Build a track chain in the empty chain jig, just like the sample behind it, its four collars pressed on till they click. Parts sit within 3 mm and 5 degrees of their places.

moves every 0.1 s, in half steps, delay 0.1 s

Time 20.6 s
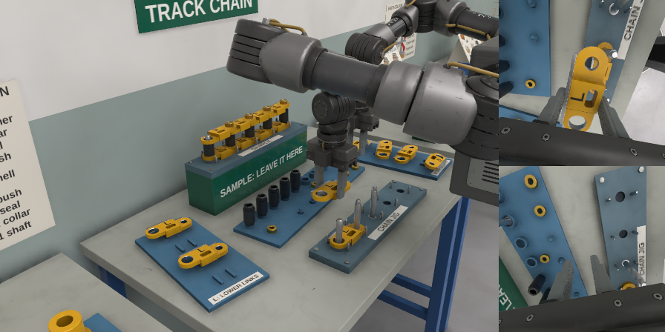C525 R570632554500600499576499435028e621537578 L549632491499600500574500432050e507537456

R479498647e522502515 L614512560500494498500e583494607
R479502647 L589518545500494498500
R478506643 L557516530
R478510637 L526508513502498500500
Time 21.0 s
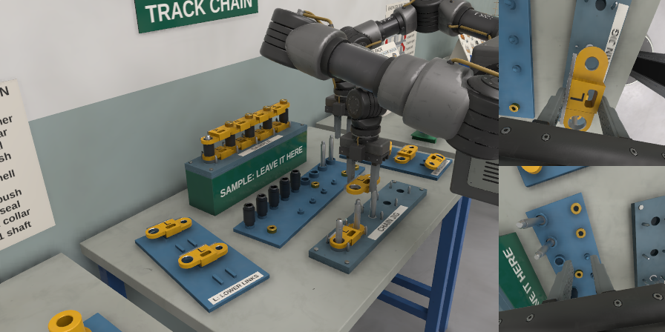C525 R567632583500600499576499435028e624539580 L567635500500600499576499435050e520538473

R478514625
R483514598
R488512564504500500500
R495508530
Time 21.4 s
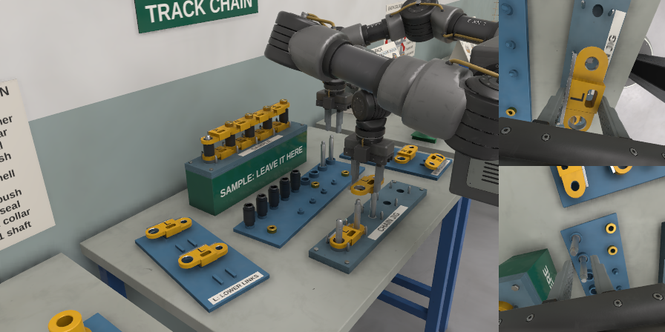C525 R564634601500600499576499435028e619544577 L568635501500600500576500435050e521539474

R498504510
hold
hold
hold
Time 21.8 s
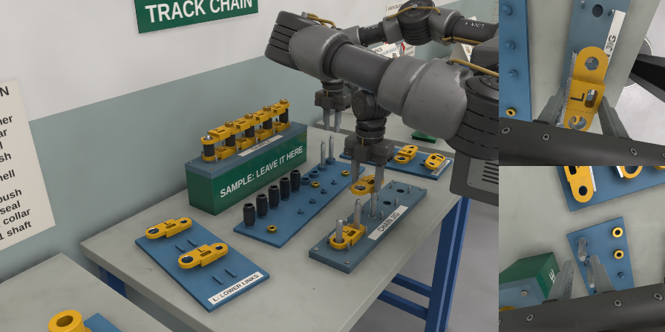C525 R563635604500600500576500435028e616546576 L568635501500600500576500435050e521539474

hold
L500510500
R500500498 L500522502
R502512498 L498530502500502498500
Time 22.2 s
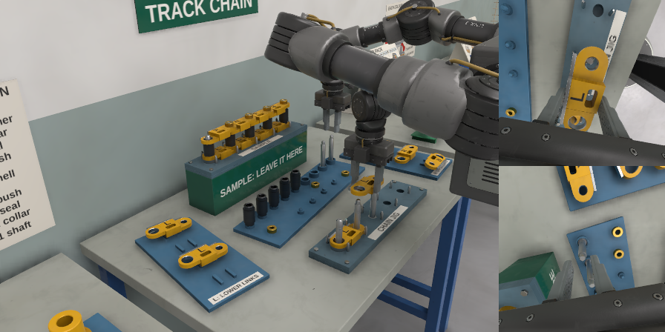C525 R563635604500600501576500435028e616546576 L568638501500600500576500435050e521541474

R502526498 L498528500
R502544498 L500524500
R500554498e496550504 L502522500
R500554498e494550502 L502530500
